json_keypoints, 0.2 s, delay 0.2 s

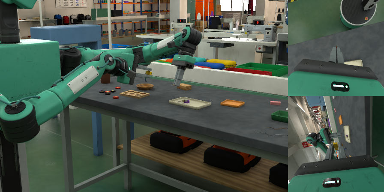R 468 333 202, 16 95 -27, -4 -26 -96, 16. L 478 513 132, -7 -38 -92, -91 39 -9, 2. Camera 1403 -721 458, -65 72 -24, 74 67 -1
{"right": {"points": [448.9, 219.4, 234.4, 469.0, 338.2, 220.0, 467.5, 328.6, 184.9]}, "left": {"points": [486.1, 557.7, 242.5, 468.1, 516.8, 130.5, 487.9, 508.3, 132.6]}}

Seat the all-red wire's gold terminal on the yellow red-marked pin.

{"right": {"points": [449.1, 219.3, 234.4, 468.8, 336.0, 212.2, 467.9, 330.6, 192.6]}, "left": {"points": [466.7, 556.4, 265.9, 445.0, 484.5, 171.7, 464.2, 487.7, 167.0]}}
